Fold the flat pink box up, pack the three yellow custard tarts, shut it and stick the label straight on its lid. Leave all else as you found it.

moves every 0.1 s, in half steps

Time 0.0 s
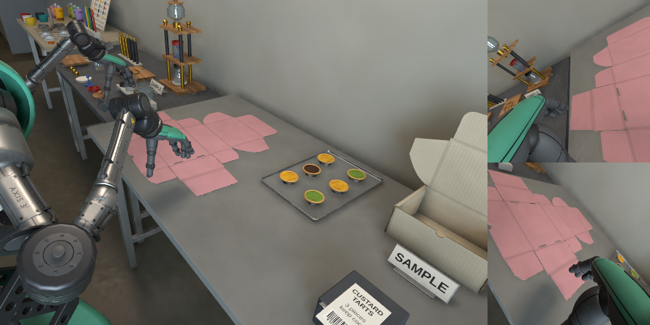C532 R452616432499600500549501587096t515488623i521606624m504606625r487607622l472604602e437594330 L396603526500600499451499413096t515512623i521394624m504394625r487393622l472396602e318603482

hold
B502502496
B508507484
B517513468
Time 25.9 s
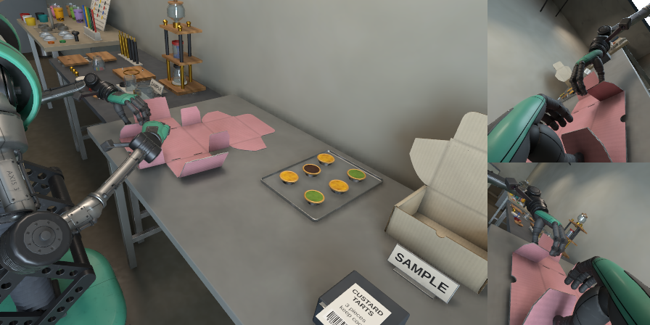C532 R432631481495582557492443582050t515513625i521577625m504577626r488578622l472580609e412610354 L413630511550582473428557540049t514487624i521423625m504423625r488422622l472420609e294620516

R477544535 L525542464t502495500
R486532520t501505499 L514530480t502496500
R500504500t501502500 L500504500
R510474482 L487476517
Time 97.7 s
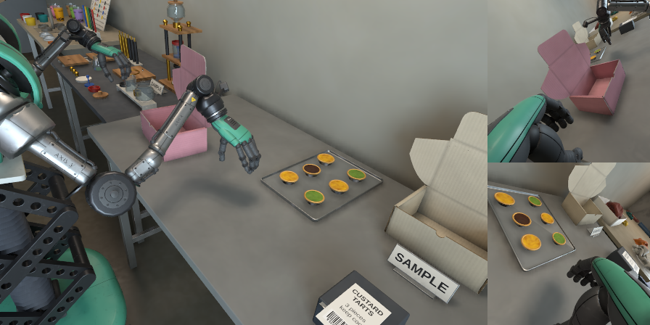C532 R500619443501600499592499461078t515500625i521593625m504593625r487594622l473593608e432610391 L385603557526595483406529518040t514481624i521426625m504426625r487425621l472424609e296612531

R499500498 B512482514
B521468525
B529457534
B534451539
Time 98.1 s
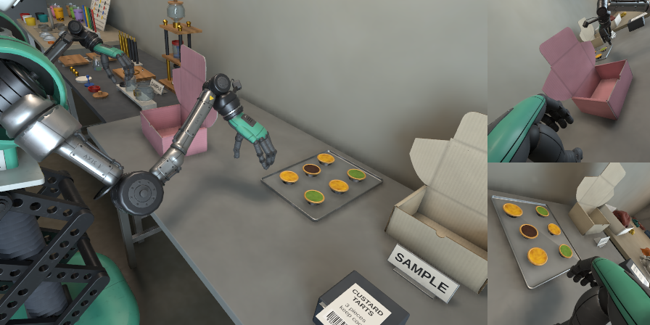C532 R510619448501600499594498466078t515500625i521593625m504593625r487594622l473593608e446610391 L388603555527595484405529513040t514481624i521426625m504426625r487425621l472424609e302612523

B536449540
B534451539
B529457535
B522466528
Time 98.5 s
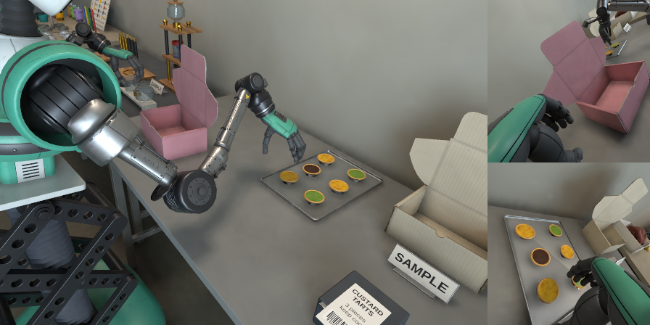C532 R533620459501600499598499478078t515500625i521593625m504593625r487594622l473593608e473610395 L400603551528595488404528501040t514481624i521426625m504426625r487425621l472424609e315612511

B514478517
hold
hold
hold
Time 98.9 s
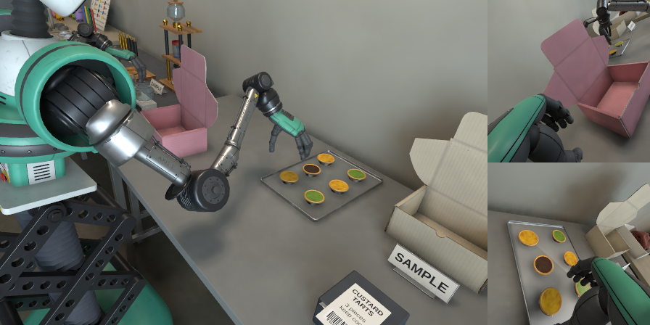C532 R537619461501600499598499480078t515500625i521593625m504593625r487594622l473593608e480610397 L401603550528595489404528499040t514481624i521426625m504426625r487425621l472424609e319612507

L496500500
hold
hold
hold
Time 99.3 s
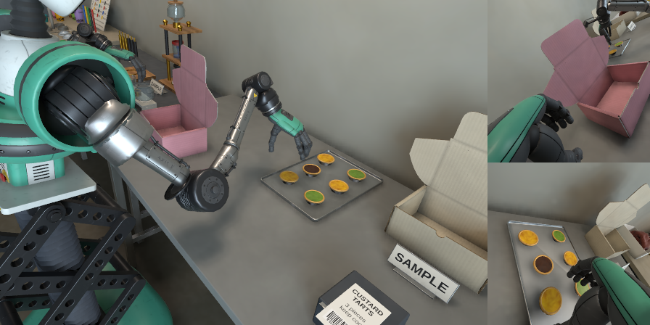C532 R536619461501600500598499480078t515500625i521593625m504593625r487594622l473593608e480610397 L401603550529595488404529499040t514481624i521426625m504426625r487425621l472424609e319612507

hold
hold
hold
R502510499500496500500
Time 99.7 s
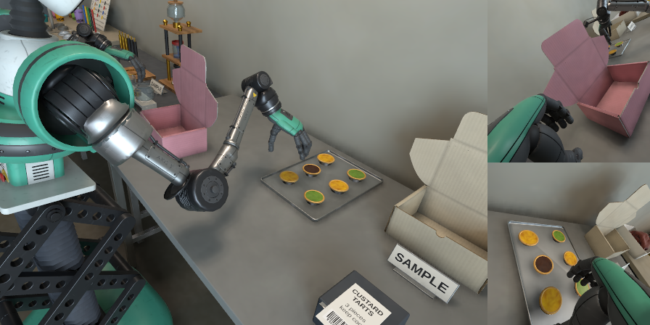C532 R536619461501600499598499480078t515500625i521593625m504593625r487594622l473593608e480610397 L401603550529595488404529499040t514481624i521426625m504426625r487425621l472424609e319612507

R504522500500490500500
R509540499500482500500
R511556498501476502500
R512566497501476502500
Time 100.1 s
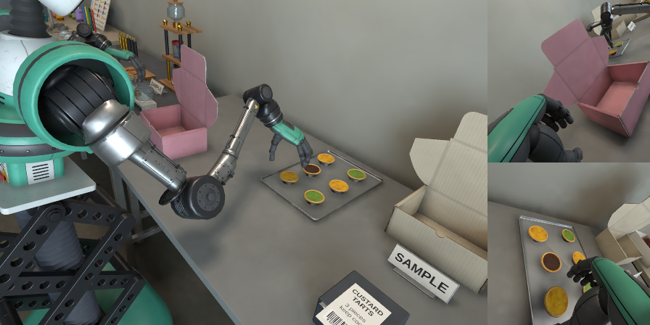C532 R538626461501600500600499491078t515500625i521593625m504593625r487594622l473593608e478612392 L401603550529595488404529499040t514481624i521426625m504426625r487425621l472424609e319612507

R512566497501478502500
R508558498500484500500
R502546499
R500532500502496499500
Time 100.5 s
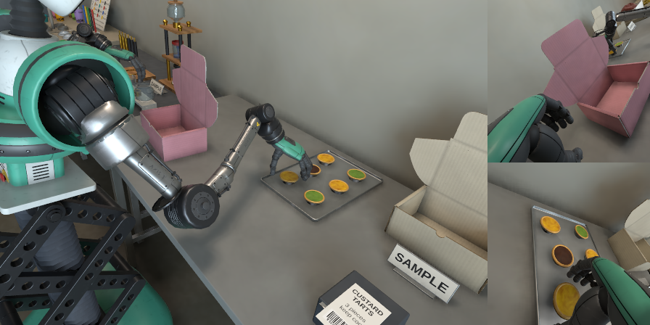C532 R539639461500600500600500502078t515500625i521593625m504593625r487594622l473593608e476615387 L401603550529595488404529499040t514481624i521426625m504426625r487425621l472424609e319612507

R500520500
R500510500500500500500
hold
hold
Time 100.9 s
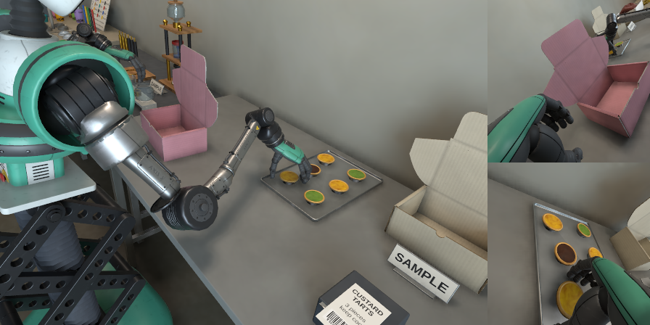C532 R539641461500600500600500503078t515500625i521593625m504593625r487594622l473593608e475615387 L401603550529595488404529499040t514481624i521426625m504426625r487425621l472424609e319612507

hold
Rt500504500i500494500m500495500r500496500l499495502
hold
Rt500504500i500495500m500495500r500496500l500495501
Rt500504500i500495500m500495500r500496500l500496500
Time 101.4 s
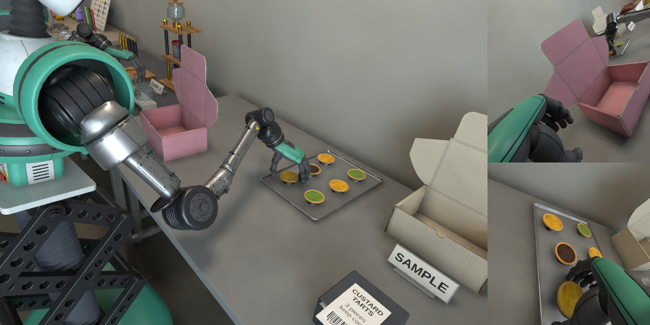C532 R539641461500600500600500503068t515504625i521587625m504588625r487590622l473587610e475615387 L401603550529595488404529499040t514481624i521426625m504426625r487425621l472424609e319612507

Rt500504500i500495500m500495500r500496500l500497500
Rt500504500i500495500m500495500r500496500l500496500
Rt500504500i500495500m500495500r500495500l500496500
Rt500504500i500495500m500495500r500495500l500496500
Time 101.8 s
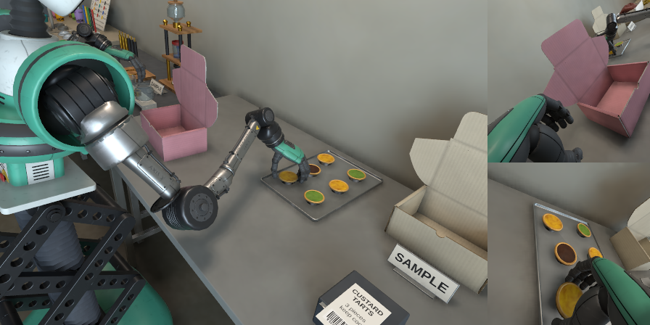C532 R539641461500600500600500503058t515508625i521581625m504582625r487585622l473582610e475615387 L401603550529595488404529499040t514481624i521426625m504426625r487425621l472424609e319612507

Rt500504500i500495500m500495500r500495500l500497500
Rt500504500i500495500m500495500r500495500l500496500
Rt500499500i500495500m500499500r500495500
Rt500499500i500495500m500501500r500495500l500496500
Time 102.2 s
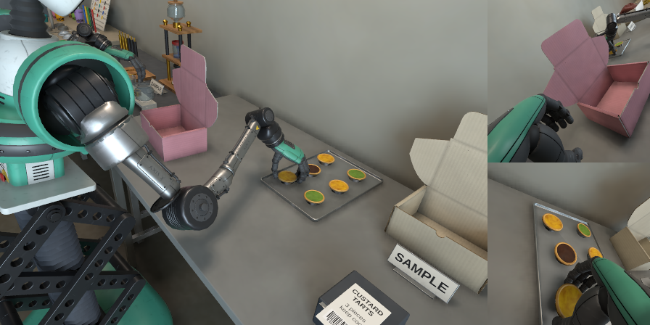C532 R539641461500600500600500503052t515510625i521576625m504578626r487578622l473578609e475615387 L401603550529595488404529499040t514481624i521426625m504426625r487425621l472424609e319612507

Rt500503500i500499500m500499500r500493500l500496500
Rt500509500m500497500
R502492499r500497500
R504480500i500498499l500498500
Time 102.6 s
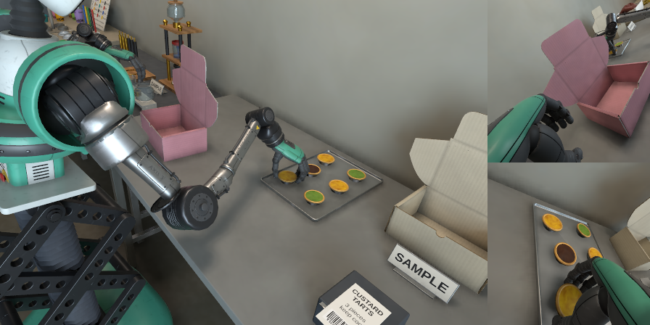C532 R539641461500600500600500503049t516512625i521575625m504578626r487574622l473574609e475615387 L401603550529595488404529499040t514481624i521426625m504426625r487425621l472424609e319612507

R506458499i500497499m500497499
R506438499500498500500i500497500
R488430500500494500500e519484500
R459440506500488500500
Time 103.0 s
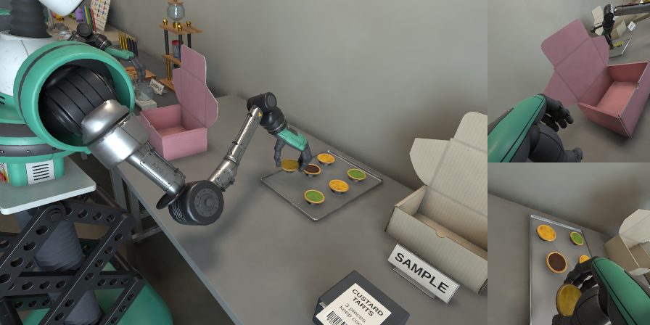C532 R540630461500600500600500504047t516513625i521574625m504577625r487574622l473573609e478613388 L401603550529595488404529499040t514481624i521426625m504426625r487425621l472424609e319612507

R426458513500484500500t499505499i500499500r501497499
R402472516500478500500
R390478516500476500500
R387480518500476500500r500499500
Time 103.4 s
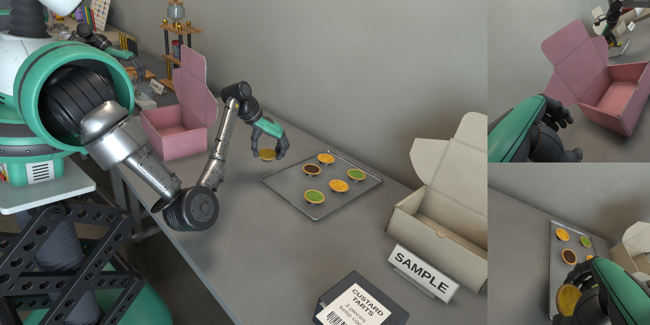C532 R522623463501600500598499518047t516513624i521573625m504576625r488573622l473573609e475615386 L401603550529595488404529499040t514481624i521426625m504426625r487425621l472424609e319612507

R385482519498476501500
R385484519499474503500
R385482519499474503500t499506500i500496500m500496500r500498499l499498500e487510506
R384482517499474503500e490508513
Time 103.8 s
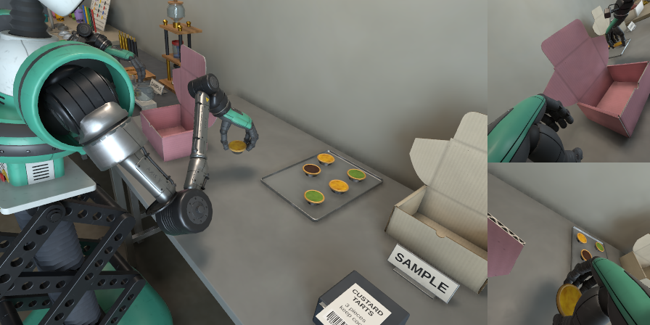C532 R499620467500600500594500535046t515514624i521573625m504576625r487573622l473572609e472617386 L401603550529595488404529499040t514481624i521426625m504426625r487425621l472424609e319612507

R384482517498476501500l500498500
R383480523500474500500t500507499i500497499m500496499r500499500l500497500e532478518
R385478526501474502500i500497499l500497500e585426516
R388480524501476502500m500496499e607396528
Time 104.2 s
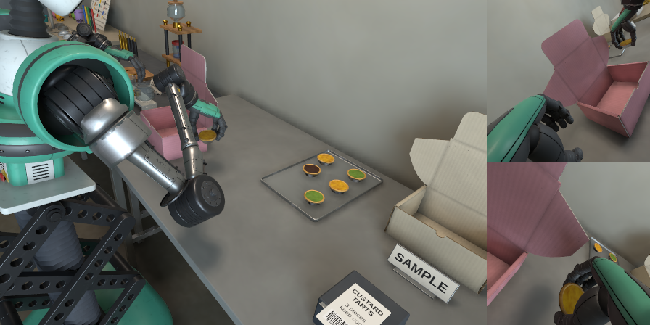C532 R473615472501600500585499552039t515517624i521569625m504574625r487572621l472568609e478612389 L401603550529595489404529499040t514481624i521426625m504426625r487425621l472424609e319612507

R398484532499478503500e579408557
R412488552499478503500t500505500e540440584
R425490577499478503500r500499500e507468599
R435492594499480503500e484488604
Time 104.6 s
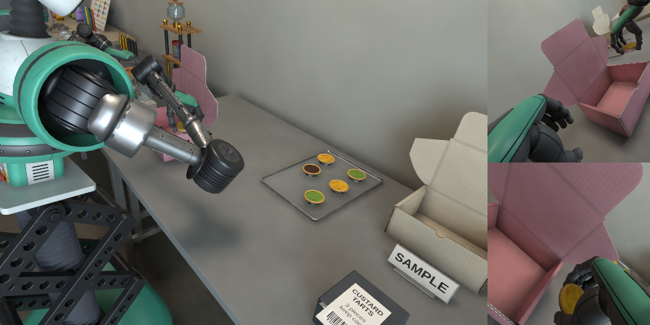C532 R457613480501600500578499563039t515518624i521569625m504573625r487572621l472568609e488599404 L401604550529595488404529499040t514481624i521426625m504426625r487425621l472424609e319612507

R441492602499480503500e470492600
R444492604501482502500e466490594
R446494606503482501500
R446492606503480501500e469470583
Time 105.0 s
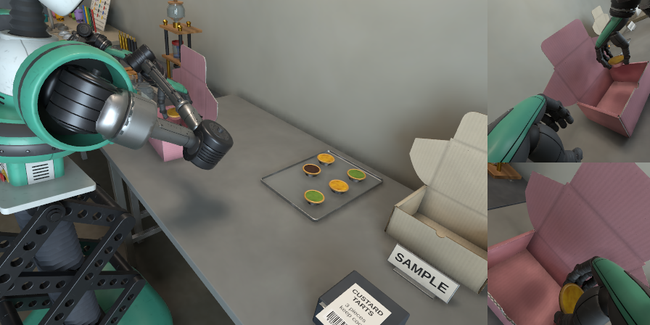C532 R444612504500600499567500574038t515518624i521569625m504573625r487572621l472568609e482597424 L401603550529595489404529499040t514481624i521426625m504426625r487425621l472424609e319612507

R446492606501480502500e479444581
R446494603501482502500e479436576
R454508594503484501500e469460561
R465528578503486501500e467490539
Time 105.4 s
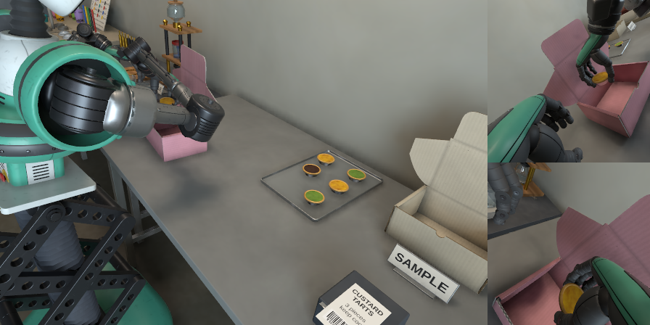C532 R434613523500600499558501582038t515518624i521569625m504573625r487572621l472568609e476586440 L401604551529595488404529499040t514481624i521426625m504426625r487425621l472424609e319612507

R483558553503492501500e476512515
R502584529503496501500
R513598513
R515594505
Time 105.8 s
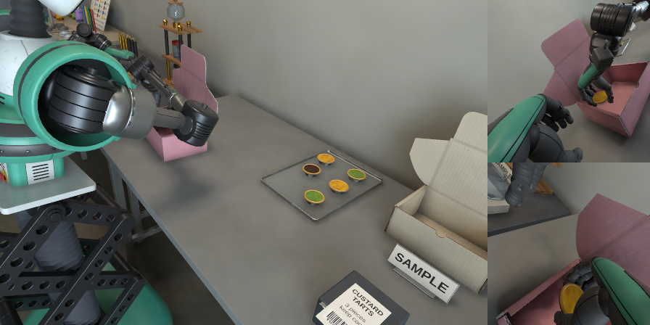C532 R434629529500600499555500584038t515518624i521569625m504573625r487572621l472568609e472591440 L401603550529595489404529499040t514481624i521426625m504426625r487425621l472424609e319612507

R510578501
R504558500
R502542499
R500526500
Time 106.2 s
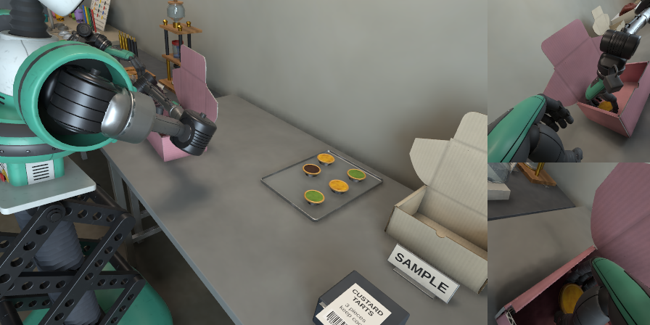C532 R435640529500600500555500583038t515518624i521569625m504573625r487572621l472568609e471596438 L401603550529595488404529499040t514481624i521426625m504426625r487425621l472424609e319612507

R500514500
hold
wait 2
Rt500503500i500499500m500498500
R500498500t500499500i500500501m500499500
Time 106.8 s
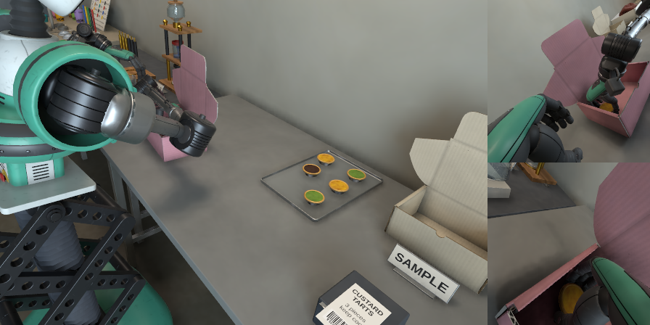C532 R435642529500600500555500583038t515518624i521569625m504573625r487572621l472568609e471597437 L401603550529595488404529499040t514481624i521426625m504426625r487425621l472424609e319612507

R500496500i500501500m500501500r500501500l500501500
R500494500t500498500i500502500m500502500r500502500l500502500
Rt500498500i500503500m500503500r500503500l500503500
R500494500t500497500i500503500m500503500r500504500l500504500e504492502
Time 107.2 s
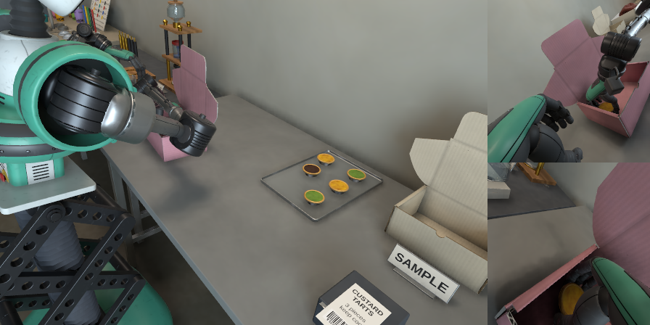C532 R435641529500600500555500583044t515515624i521571625m504576625r487574622l472570609e471596437 L401603550529595488404529499040t514481624i521426625m504426625r487425621l472424609e319612507

R498480501t500493500i500511500m500508500r500510500l500512500e504486507
R495462503t500489500i500516500m500512500r500514500l500518500
R490432506i500515500m500511500r500513500l501515499
R488410507i500510500
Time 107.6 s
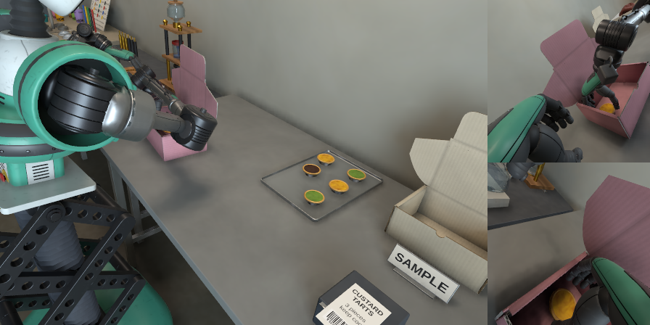C532 R434631530500600500555500583068t515505625i521588625m504588626r487589622l473588609e471593439 L401603550529595488404529499040t514481624i521426625m504426625r487425621l472424609e319612507

R491400501500502500500i500506500l500503499
R501412486500506500500i500503500e512468512
R517440455500512500500i499500500e528482488
R537468426500516500500i500498500
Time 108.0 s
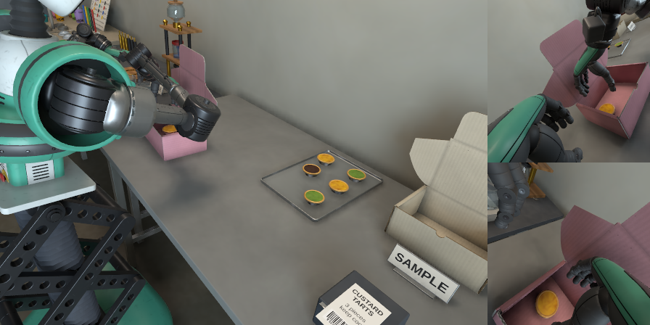C532 R435616525500600501560499580072t515503624i521591625m504590625r487591622l472591608e474588441 L401604551529595488404529499040t514481624i521426625m504426625r487425621l472424609e319612507

R548488407498520501500e554500443
R553496399498522501500e559490436
R553500395497524499500e557494428
R553502395497522499500e548504421
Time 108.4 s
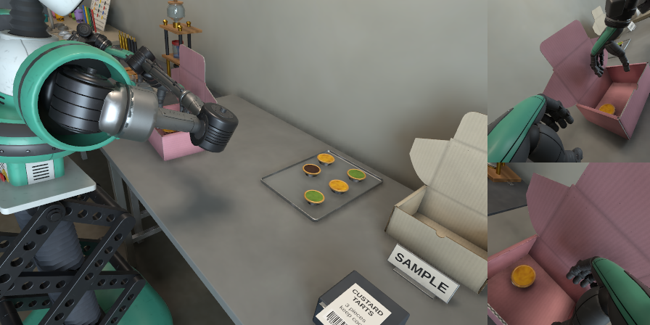C532 R445615504500600501571500570071t515503624i521590625m504590625r487591622l472591608e485587428 L401603550529595488404529499040t514481624i521426625m504426625r487425621l472424609e319612507

R552502393497518499500e544508414
R552500393499516498500e541504407
R552502393499512498500e537500400
R555502398498510501500e534494390
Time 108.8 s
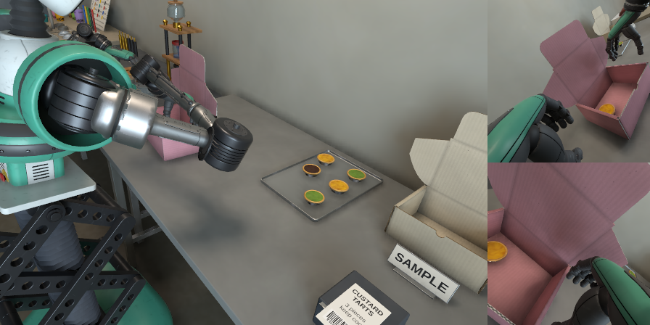C532 R456615484500600501578499563071t515503624i521590625m504590625r487591622l472591608e493588410 L401604550529595488404529499040t514481624i521426625m504426625r487425621l472424609e319612507

R566508413498508501500e527486383
R579508430e520474380
R595512451e512466382
R607512467e504462392
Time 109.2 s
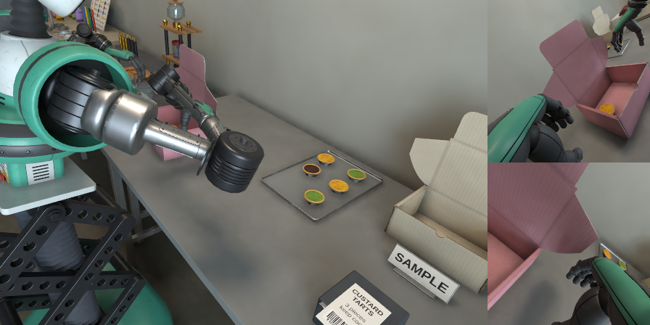C532 R470616472500600501580500560071t515503624i521590625m504590625r487591622l472591608e498583386 L401603550529595488404529499040t514481624i521426625m504426625r487425621l472424609e319613507

R612512476499498498500e494468405
R613512478
R613514478499498498500
R616514478500498500500
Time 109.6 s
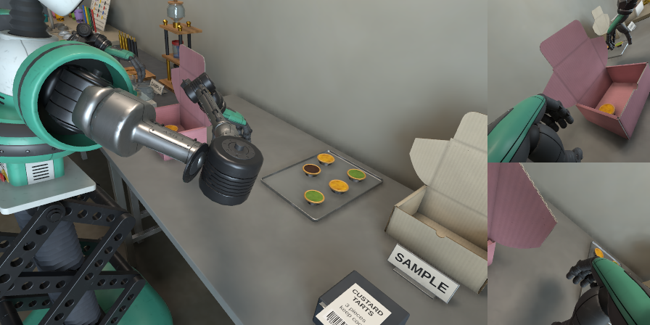C532 R492619467500600500579500561071t515503624i521590625m504590625r487591622l472591608e496577369 L401603550529595488404529499040t514481624i521426625m504426625r487425621l472424609e319612507

R614514479500496500500
R614512479
R613512478502498499500
R613512478502498499500
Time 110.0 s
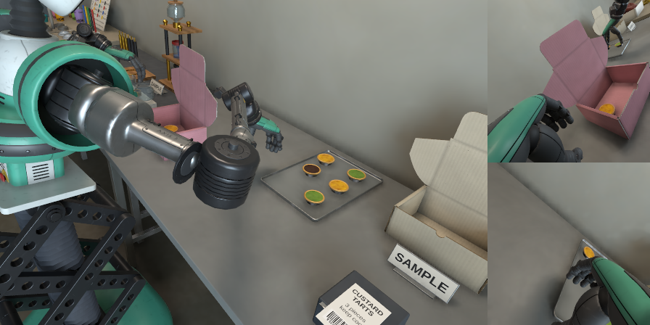C532 R518623462499600500577501563071t515503624i521590625m504590625r487591622l472591608e494573361 L401603550529595488404529499040t514481624i521426625m504426625r487425621l472424609e319612507

R611512479
R612512480
R614514479502498499500
R614514479
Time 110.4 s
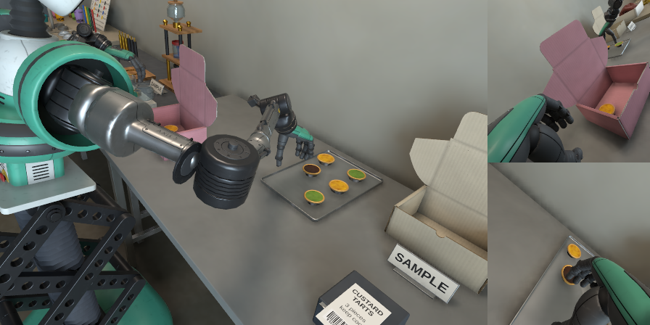C532 R541626458499600500576500565071t515503624i521590625m504590625r487591622l472591608e494573361 L401603550529595488404529499040t514481624i521426625m504426625r487425621l472424609e319612507

R613514478501498497500
R611512479499498498500e513504532
R610514480500498500500e513508541
R602512482502498499500
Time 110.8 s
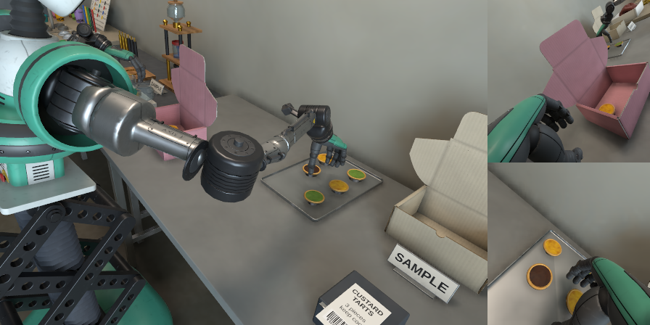C532 R564629454499600500575501566071t515503624i521590625m504590625r487591622l472591608e496574367 L401603550529595488404529499040t514481624i521426625m504426625r487425621l472424609e319612507

R578512485
R553506491
R526502496
R507500500
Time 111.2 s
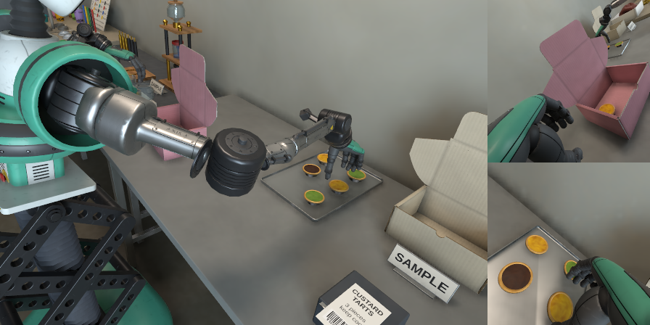C532 R574630452500600501575500566071t515503624i521590625m504590625r487591622l472591608e498576374 L401603550529595489404529499040t514481624i521426625m504426625r487425621l472424609e319612507

hold
hold
hold
R500508496500498500500t500497500i500503500m500504500r500503500l500503499
R500516493
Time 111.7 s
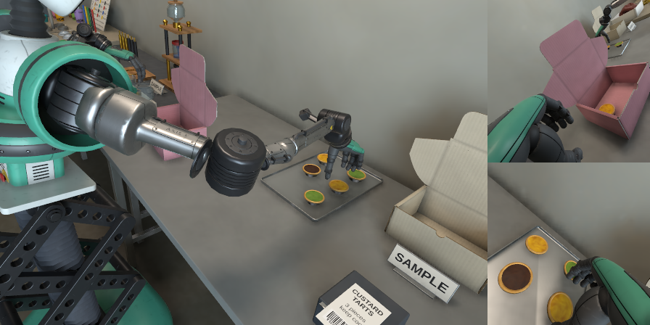C532 R574630452500600501575500566072t515503624i521590625m504590625r487591622l472592608e498576374 L401603550529595488404529499040t514481624i521426625m504426625r487425621l472424609e319612507

R503528489l500503499
R501536490500498500500
R499540491
R500538496
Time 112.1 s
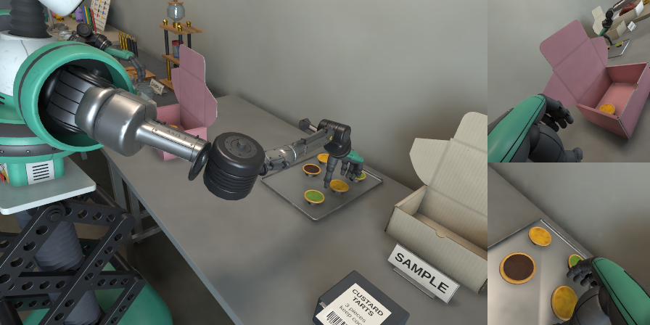C532 R574637450500600500574500567077t515501624i521593625m504593625r487593622l472595607e497578373 L401603550529595488404529499040t514481624i521426625m504426625r487425621l472424609e319612507

R501528497
R500518500
R500508500
R500502500
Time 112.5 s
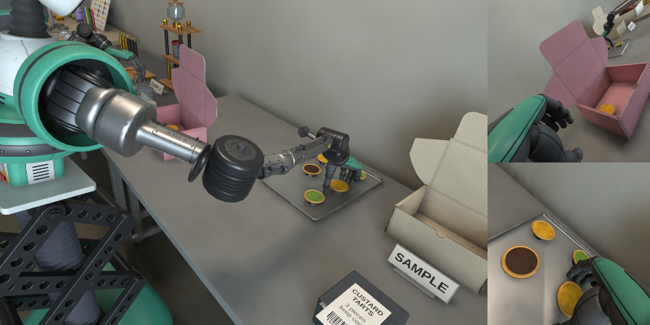C532 R574641450500600500574500567077t515501624i521593625m504593625r487593622l472595607e497580374 L401603550529595488404529499040t514481624i521426625m504426625r487425621l472424609e319612507

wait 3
Rt500502500i500498500m500497500r500497500l500498501
Rt500505500i500495500m500495500r500495500l500496502
Rr500495500l500496502
Rt500504500i500495500m500495500r500495500l500496501
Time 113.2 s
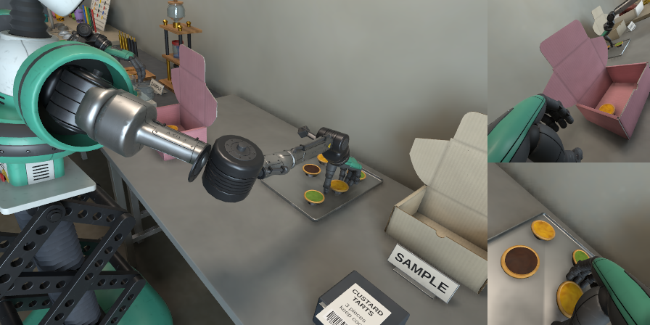C532 R574641450500600500574500567069t515505624i521588625m504589625r487588622l472591609e497580374 L401603550529595488404529499040t514481624i521426625m504426625r487425621l472424609e319612507

Rt500504500i500495500m500495500r500495500l500495501
Rt500504500i500495500m500495500r500495500l500496500
Rt500504500i500495500m500495500r500495500l499500499
Rt500504500i500495500m500495500r500495500l499502499
